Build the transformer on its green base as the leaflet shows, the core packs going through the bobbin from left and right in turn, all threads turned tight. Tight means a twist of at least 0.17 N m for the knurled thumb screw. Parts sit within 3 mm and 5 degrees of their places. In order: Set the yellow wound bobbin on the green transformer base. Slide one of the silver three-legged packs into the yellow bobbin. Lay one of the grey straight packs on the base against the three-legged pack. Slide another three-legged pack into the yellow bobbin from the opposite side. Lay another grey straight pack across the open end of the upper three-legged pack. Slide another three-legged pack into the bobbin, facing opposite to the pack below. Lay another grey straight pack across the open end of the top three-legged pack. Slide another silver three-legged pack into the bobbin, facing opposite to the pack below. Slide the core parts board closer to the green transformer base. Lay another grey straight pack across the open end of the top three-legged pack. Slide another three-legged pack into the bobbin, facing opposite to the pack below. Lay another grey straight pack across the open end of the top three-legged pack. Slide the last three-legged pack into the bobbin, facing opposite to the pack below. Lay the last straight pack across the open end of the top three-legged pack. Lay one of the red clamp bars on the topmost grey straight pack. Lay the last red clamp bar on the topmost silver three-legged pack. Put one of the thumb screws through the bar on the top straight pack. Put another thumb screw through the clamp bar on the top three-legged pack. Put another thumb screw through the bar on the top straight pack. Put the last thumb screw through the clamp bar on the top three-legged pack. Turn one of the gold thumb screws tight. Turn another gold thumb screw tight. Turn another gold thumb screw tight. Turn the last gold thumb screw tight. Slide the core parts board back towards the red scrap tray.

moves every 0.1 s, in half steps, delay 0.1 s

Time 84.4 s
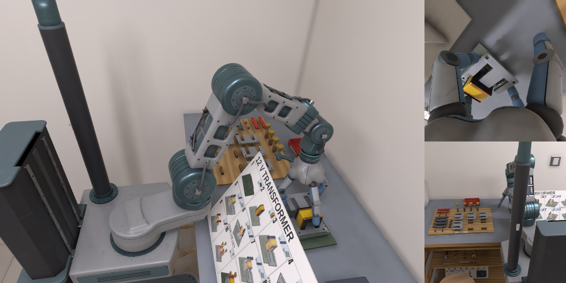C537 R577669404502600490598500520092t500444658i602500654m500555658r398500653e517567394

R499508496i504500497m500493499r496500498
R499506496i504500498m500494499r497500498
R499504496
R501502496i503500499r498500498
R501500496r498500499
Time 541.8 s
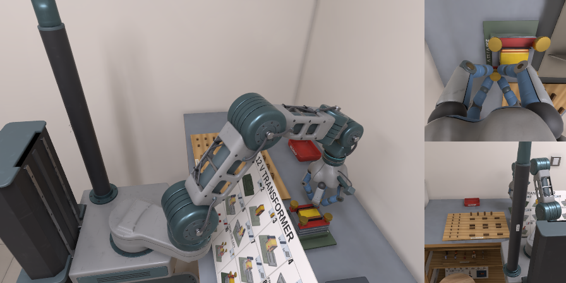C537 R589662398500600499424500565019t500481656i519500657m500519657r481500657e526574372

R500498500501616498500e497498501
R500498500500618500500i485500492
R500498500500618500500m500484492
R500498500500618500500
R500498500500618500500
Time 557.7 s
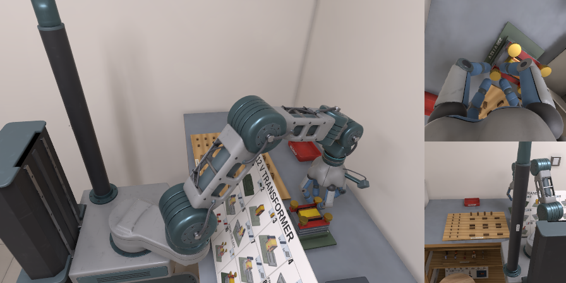C537 R589662398500600499400500503033t500474657i525500657m500526657r474500657e526575370

R500500500500542500500t500511500r511500500
R500500500500568500500t500502498i495500497m500495497r504500498
R500502500500594500500t500506494i488500492m500488492r510500493
R500504500500610500500t500511492i482500488m500481488r517500489
R500500500500616500500m500482489r516500490
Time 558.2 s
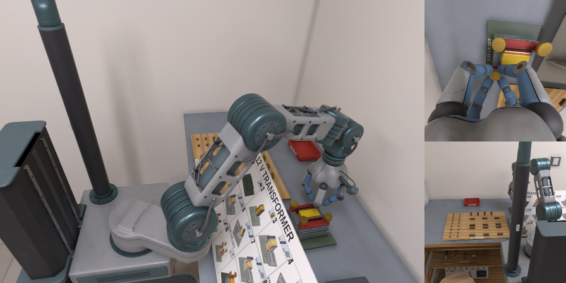C537 R589662398500600500418500557020t500481657i519500658m500519658r481500657e526574371

R500498500500618500500t500510495i483500491m500483491r515500492e499498502
R500498500498618499500
R500498500498616499500
R500498500500616500500
R500498500501618498500
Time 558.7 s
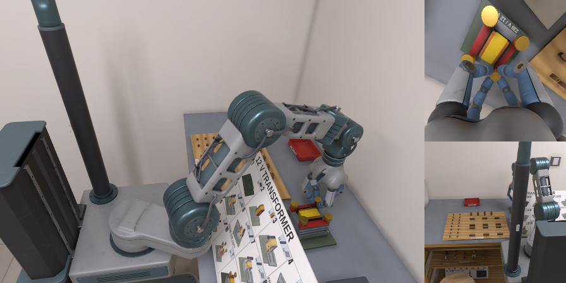C537 R589663398500600499509501600019t500481656i519500657m500519657r481500656e526574372

R500498500501618498500
R500498500500618500500
R500498500500616500500
R500498500500616500500
R500498500500618500500
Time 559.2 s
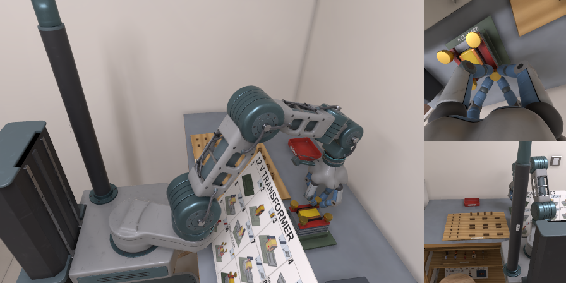C537 R589663398500600500592500540019t500481656i519500657m500519657r481500656e525572375

R500498500500618500500e500498506
R500498500498618499500
R500498500499616497500
R500498500501618498500
R500498500501618498500
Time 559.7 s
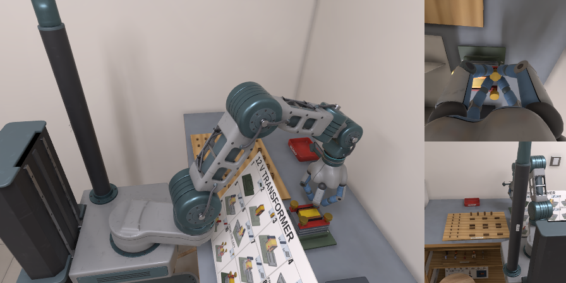C537 R589663398500600499579499438019t500481656i519500657m500519657r481500657e525571378

R500498500500616500500
R500498500500616500500
R500498500500618500500
R500498500500618500500
R500498500498618499500e497498508
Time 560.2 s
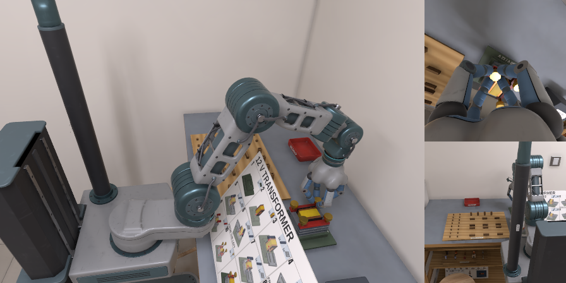C537 R589663398500600500484500401019t500481656i519500657m500519657r481500657e524570381

R500498500499614497500
R500498500501598498500
R500498500500578500500
R500498500500546500500
hold
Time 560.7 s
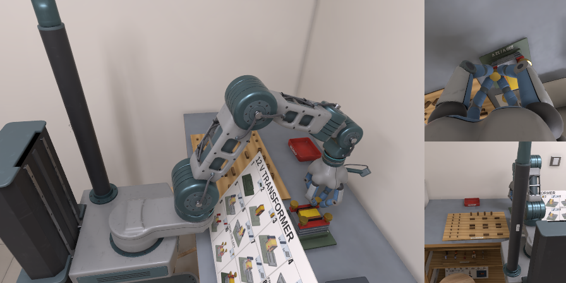C537 R589663398500600500413499451019t500481656i519500657m500519657r481500656e524570384

Rt500507497i486500493m501486493r513500494
R500498500500500500500t500505497i489500494m501489494r510500495
hold
Rm501488494
Rt500503499i494500497m500494497r505500497
R500498500500498500500t500500501i500500501m500500501r501500500
R500498500500484500500t500498500i502500500m500502500r498500500
R500498500500462500500t500496500i504500500m500504500r496500500
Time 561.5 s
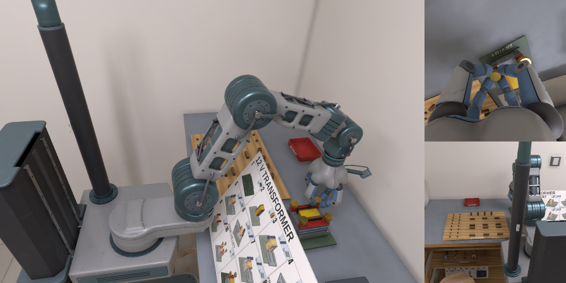C537 R589663398500600500413500450022t500480657i521500657m500521658r480500657e524570384

R500498500500434500500
R500500500500404500500
R500500500500386500500t500498500i502500500m500503500r498500500
R501500498499382502500i502500500r498500500
R501500498499380502500
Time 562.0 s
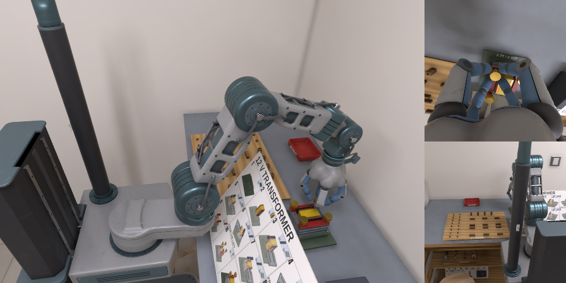C537 R589662398500600499473500404030t500476657i524500657m500524657r476500657e524570382

R500500500499380502500t500499501r498500501
R500500500502380501500
R500500500502380501500
R500500500500380500500
R500500500500380500500
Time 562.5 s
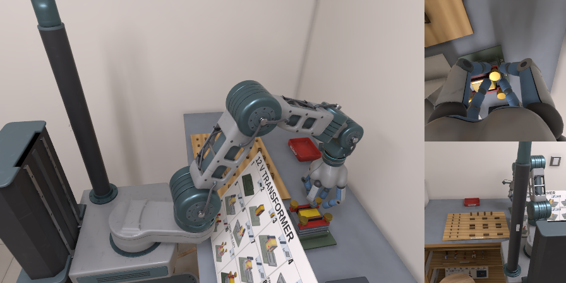C537 R589662398500600499580499440033t500474658i525500657m500526657r474500658e525571378

R500500500499380502500
R498500499499380502500
R500500500500380500500e502508484
R500500500500380500500
R501500498499382502500
